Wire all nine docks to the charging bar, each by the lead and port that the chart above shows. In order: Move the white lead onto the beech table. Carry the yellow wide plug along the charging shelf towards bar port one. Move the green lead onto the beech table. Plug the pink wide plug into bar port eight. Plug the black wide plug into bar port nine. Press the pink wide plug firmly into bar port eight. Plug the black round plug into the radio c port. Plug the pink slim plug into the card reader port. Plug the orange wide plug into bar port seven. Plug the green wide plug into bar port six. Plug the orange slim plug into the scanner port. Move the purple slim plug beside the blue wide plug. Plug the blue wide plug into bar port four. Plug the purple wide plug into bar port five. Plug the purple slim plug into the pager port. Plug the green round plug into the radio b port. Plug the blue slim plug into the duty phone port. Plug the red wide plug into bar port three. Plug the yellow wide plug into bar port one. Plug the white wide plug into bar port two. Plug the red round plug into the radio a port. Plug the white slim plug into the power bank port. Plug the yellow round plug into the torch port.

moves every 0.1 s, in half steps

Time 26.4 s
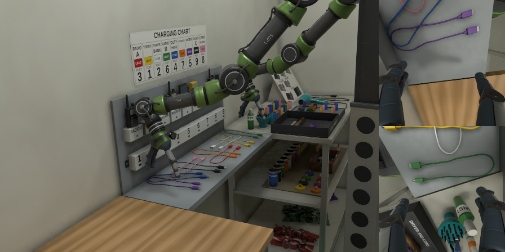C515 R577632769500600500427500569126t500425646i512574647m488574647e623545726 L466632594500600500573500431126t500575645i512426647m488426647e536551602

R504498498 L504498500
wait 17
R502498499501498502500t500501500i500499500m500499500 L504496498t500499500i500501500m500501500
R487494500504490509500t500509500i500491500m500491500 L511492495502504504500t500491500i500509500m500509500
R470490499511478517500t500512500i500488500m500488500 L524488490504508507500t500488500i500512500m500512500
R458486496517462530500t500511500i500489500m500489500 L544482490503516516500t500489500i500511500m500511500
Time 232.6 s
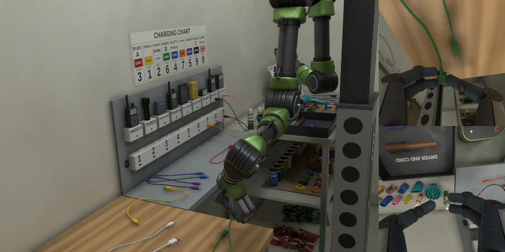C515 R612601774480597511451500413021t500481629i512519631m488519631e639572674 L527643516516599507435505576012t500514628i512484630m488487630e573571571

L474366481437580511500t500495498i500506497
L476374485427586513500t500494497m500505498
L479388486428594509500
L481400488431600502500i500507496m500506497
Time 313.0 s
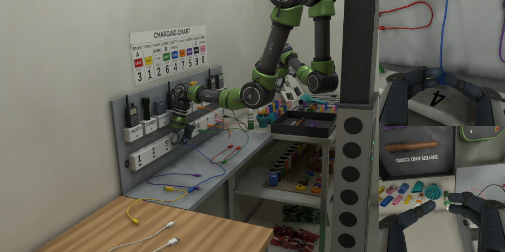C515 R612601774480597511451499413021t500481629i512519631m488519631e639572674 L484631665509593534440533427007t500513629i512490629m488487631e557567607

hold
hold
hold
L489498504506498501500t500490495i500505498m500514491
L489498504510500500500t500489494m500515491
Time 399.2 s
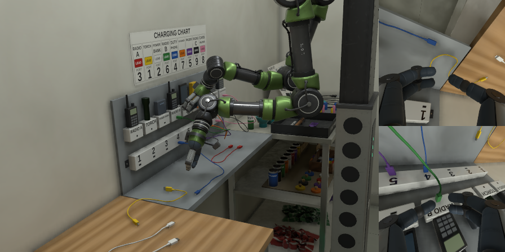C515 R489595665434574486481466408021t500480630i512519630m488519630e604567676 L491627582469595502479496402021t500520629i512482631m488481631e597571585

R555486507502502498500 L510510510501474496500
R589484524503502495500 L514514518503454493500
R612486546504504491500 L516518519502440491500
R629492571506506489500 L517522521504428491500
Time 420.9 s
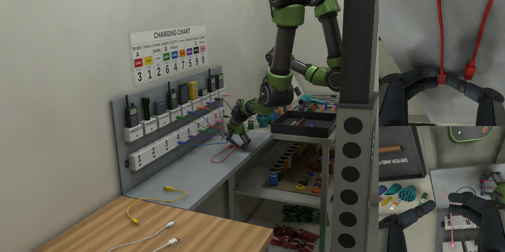C515 R596601745480597511451500413021t500481630i512519630m488518630e656568663 L552655709516598514425503566011t500514627i512486629m488487630e576569612

L543466489504486501500
L554442485506482501500t500497499i500505497m500505497
L557418482506480501500t500498500i500506497
L549400481506482499500m500506496
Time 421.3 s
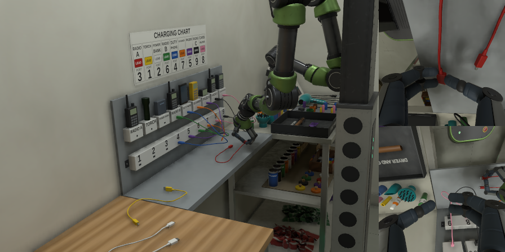C515 R596601745480597511451500413021t500481630i512519630m488518630e656568663 L559649708514597518420501559009t500512627i512485630m488487631e579571604

L539390484504486499500t500496499i500507497
L528384488504490497500t500495498i500508496m500507496
L520380490504492497500t500494497m500508495
L514378491504494497500t500493497i500509495m500509495
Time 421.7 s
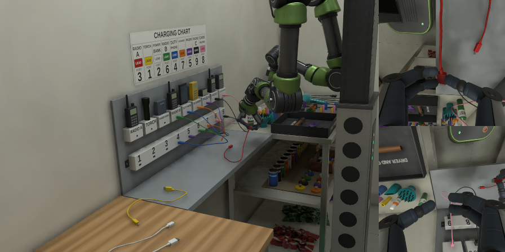C515 R596601745480597511451500413021t500481630i512519630m488518630e656568663 L565628705513597522414500552009t500513627i512486630m488487631e581572598

L511378492504494497500
L505380493504494497500
L501380494504494497500
L499378494505494497500
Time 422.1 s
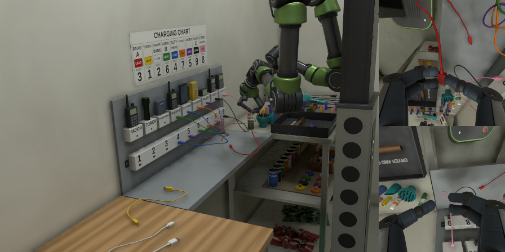C515 R596601745480597511451500413021t500481630i512519630m488518630e656568663 L567607704514596525413500549009t500513627i512486630m488487631e581572598

L497378495505496495500
L495378495505496495500
L491378496505496497500
L491380496505494497500
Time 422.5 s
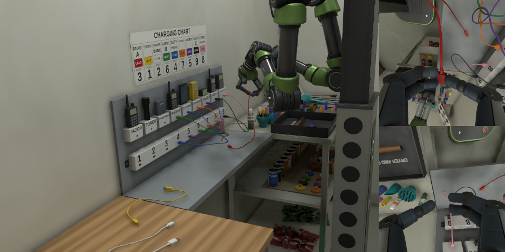C515 R596601745480597511451500413021t500481630i512519630m488518630e656568663 L566589704515595528411500546009t500513627i512486630m488487631e581571602

L489380496507496496500
L489382496507496496500
L487386495507496496500t500495499i500508495m500508495
L489398494505496497500t500497500i500507496m500507496
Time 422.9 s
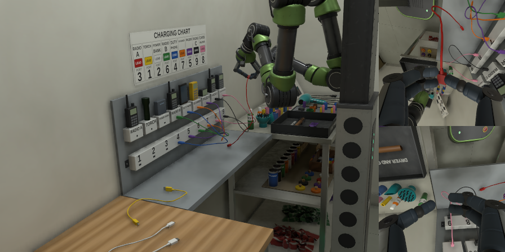C515 R596601745480597511451500413021t500481630i512519630m488518630e656568663 L563566703516593534410500544009t500513627i512486630m488487631e579569611

L489414494505496497500
L493436495
L495456497
L497476496502500500500
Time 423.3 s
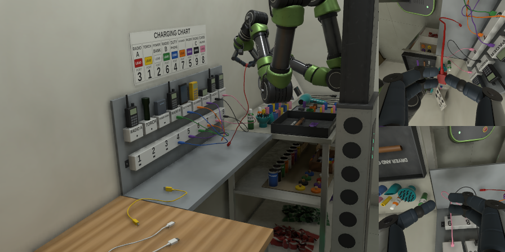C515 R596601745480597511451500413021t500481630i512519630m488518630e656568663 L562553703517592536409500542010t500514629i512486630m488487631e577567619

hold
hold
hold
hold
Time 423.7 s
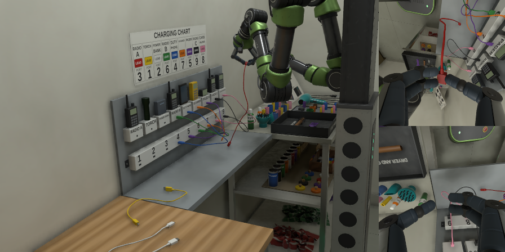C515 R596601745480597511451500413021t500481630i512519630m488518630e656568663 L561552703517591537409500542010t500514629i512486630m488487631e577567620

hold
hold
hold
hold
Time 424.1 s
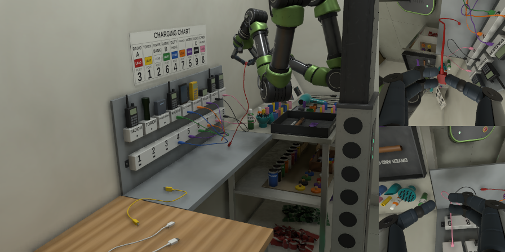C515 R596601745480597511451500413021t500481630i512519630m488518630e656568663 L561552703517591537409500542010t500514629i512486630m488487631e577567620

hold
hold
hold
hold
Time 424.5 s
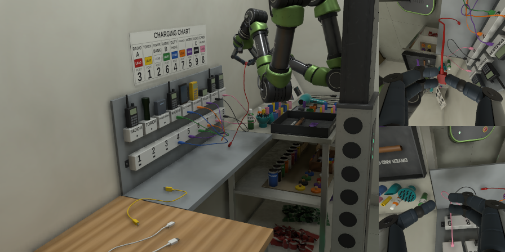C515 R596601745480597511451500413021t500481630i512519630m488518630e656568663 L561552703517591537409500542010t500514629i512486630m488487631e577567620

hold
hold
hold
hold
